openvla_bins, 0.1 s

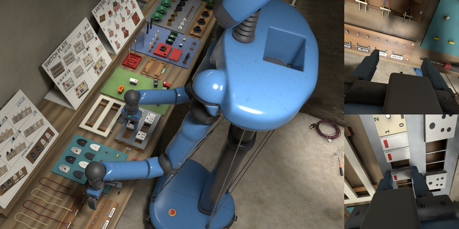R -215 55 1769, -11 61 79, 93 34 -13, 43. L -315 349 1438, -12 60 79, 28 -74 61, 94. Base. Camera 1508, 11 -60 -79

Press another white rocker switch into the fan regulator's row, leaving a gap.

128 129 129 128 128 128 93 128 128 128 128 128 128 255 128 128 128
